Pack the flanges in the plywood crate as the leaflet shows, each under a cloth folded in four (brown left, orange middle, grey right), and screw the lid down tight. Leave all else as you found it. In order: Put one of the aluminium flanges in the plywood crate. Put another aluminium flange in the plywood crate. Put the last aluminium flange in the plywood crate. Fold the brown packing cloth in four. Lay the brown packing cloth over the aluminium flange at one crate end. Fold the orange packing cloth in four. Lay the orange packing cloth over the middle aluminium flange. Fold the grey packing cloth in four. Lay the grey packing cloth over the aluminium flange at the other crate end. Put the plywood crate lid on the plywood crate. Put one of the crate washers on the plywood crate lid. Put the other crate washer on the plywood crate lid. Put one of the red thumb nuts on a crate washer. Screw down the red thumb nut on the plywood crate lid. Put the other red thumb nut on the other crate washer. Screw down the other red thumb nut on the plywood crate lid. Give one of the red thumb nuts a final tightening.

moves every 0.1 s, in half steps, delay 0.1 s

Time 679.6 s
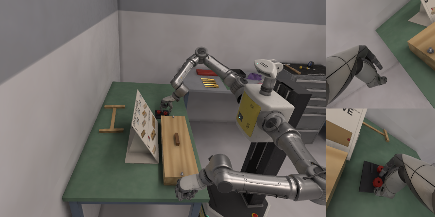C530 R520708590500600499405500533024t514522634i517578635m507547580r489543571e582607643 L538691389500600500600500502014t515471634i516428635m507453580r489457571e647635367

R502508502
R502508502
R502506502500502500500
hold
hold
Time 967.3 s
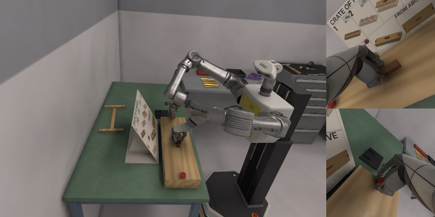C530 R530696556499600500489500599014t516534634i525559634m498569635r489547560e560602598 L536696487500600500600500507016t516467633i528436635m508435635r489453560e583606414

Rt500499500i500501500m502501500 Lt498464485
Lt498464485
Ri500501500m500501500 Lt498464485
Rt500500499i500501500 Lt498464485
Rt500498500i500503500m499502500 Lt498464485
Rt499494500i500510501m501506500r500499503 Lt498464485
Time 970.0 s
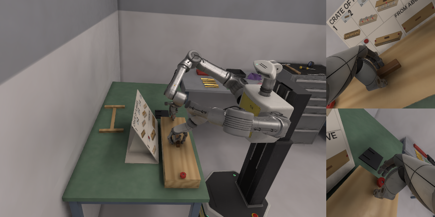C530 R530696556500600500490500599050t513518634i526583635m507584635r489544571e560602598 L536696487500600500600500507047t514480634i526419635m507416635r489455567e583607414

Lr500502504
R502494500 L502494500m500502500
R502488500 L502490500
R502482500 L502482502r500500501
R504476502 L502476502
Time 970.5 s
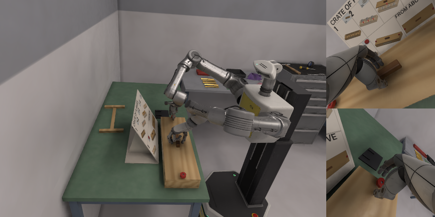C530 R530694556500600500490500599050t513518634i526583635m507584635r489544571e560601598 L536694487500600500600500507046t514480634i526418635m507418635r489457571e584606413

R502472502 L502470500
R502470500 L502470500
R502470500 L502472500
R502472500 L502474500
R502478500 L502478500
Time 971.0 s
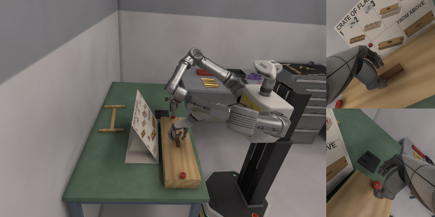C530 R530686556500600500490500599050t513518634i526583635m507584635r489544571e562598600 L536687487500600500600500507046t514480634i526418635m507418635r489456571e586602412

R502486500 L502484500
R502492500 L502490502
L502496502
hold
hold
hold
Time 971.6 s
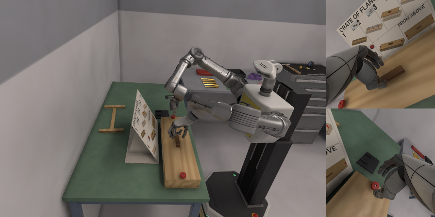C530 R530684556500600500490500599050t513518634i526583635m507584635r489544571e563597600 L536685487500600500600500507046t514480634i526418635m507418635r489456571e587601412

R506496506500494500500t500498500i500502500m500502500 L506496492500498500500t500501500i500499500m500499500
R507492512500488500500t499495500i500506500m500505500 L511492483500496500500t499505500i500495500m500496500
R511488521500480500500t499492500i500509500m500508500 L520488473500494500500t499508500i500492500m500492500
R514486525500474500500t498490500i500510500m500510500 L524484465500492500500t498510499i500490500m500490500
R516484529500472500500t498489500i500511500m500511500 L527482460500490500500t498511499i500489500m500489500
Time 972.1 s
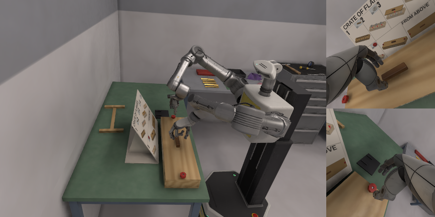C530 R532683560500600500476500597065t512510634i526592635m507592635r489544571e566594606 L539683482500600500599500511061t512487634i526411635m507411635r489456571e591600408

R514482533500470500500t498489500i500511500m500511500 L527482458500490500500t498511500i500489500m500489500
R514482533500470500500t498489500i500511500m500511500 L527482456500488500500t498511500i500489500m500489500e536488472
R516484533500470500500t498489500i500510500m500511500 L527482456500488498500t498511500i500489500m500489500
R516484533502470500500t498490499i500508499m500510500e531486546 L529482456500490498500t498510500i500490500m500489500
R516482531500468500500i500505499e535486546 L527484456498490500500t499509499i500496500m500491500
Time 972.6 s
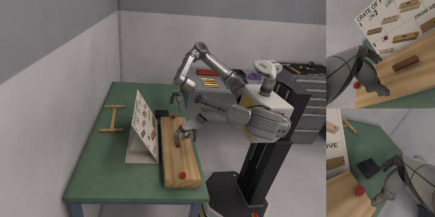C530 R536679568500600500449500586101t509492634i526610635m507610635r489544571e574590619 L546678470500600501598500521097t509505634i526392636m507393636r489456571e602597399

R516482531500468500500 L527484456498488500500i500496499
R516486533500470500500 L527486456500490498500
R514490531500472500500 L527488456500492498500
R516492527500472500500 L527492454
R516494527500472500500 L525494453498496500500
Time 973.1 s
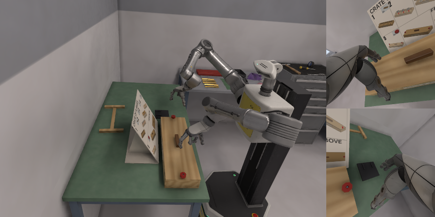C530 R540675576500600500427500568104t509490633i526612635m507612635r489544571e585590633 L553675457500600501596500529104t509510633i526388635m507388635r489456571e614598390

R516494529500472500500 L525494451498496500500
R516494529500470500500 L525494451500496500500
R518494527500470500500 L525496451500496500500
R518494527500472500500 L525496451
R516496529500472500500 L525496453500496500500
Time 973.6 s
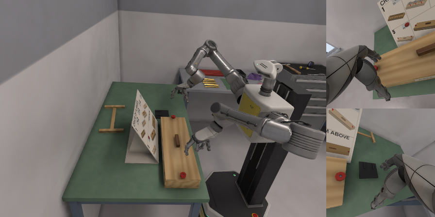C530 R544674584500600500411500546104t509490633i526612635m507612635r489544571e598594648 L559674444500600500595500532104t509510633i526388635m507388635r489456571e629601381

R516496529500472500500 L525494453
R516494527500472500500 L525494451498496500500
R516494525500472502500 L525494453498496500500
R514496525500476502500 L523496457
R513498521500480500500 L518496467500498498500
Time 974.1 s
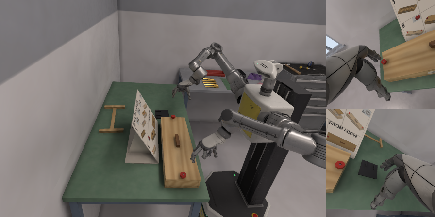C530 R548673591499600501402499522104t509490633i526612635m507612635r489544571e613601660 L565673431500600500594500535104t509510633i526388635m507388635r489456571e645606375

R509498513498486500500 L513498477
R506498506 L507498488500498500500
hold
hold
hold
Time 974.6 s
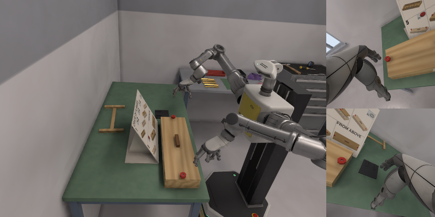C530 R549673593499600500401499516104t509490633i526612635m507612635r489544571e618604663 L566673428500600501593500536104t509510633i526388635m507388635r489456571e649607374

hold
hold
hold
hold
hold
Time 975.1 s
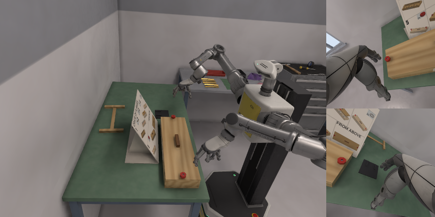C530 R549673593499600500401499516104t509490633i526612635m507612635r489544571e618604663 L566673428500600500593500536104t509510633i526388635m507388635r489456571e649607374

hold
hold
hold
hold
hold
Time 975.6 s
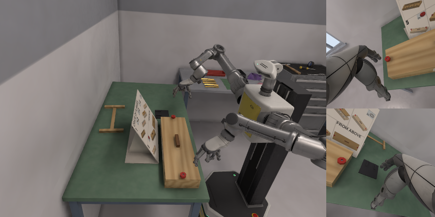C530 R549673593499600500401499516104t509490633i526612635m507612635r489544571e618604663 L566673428500600500593500536104t509510633i526388635m507388635r489456571e649607374

done
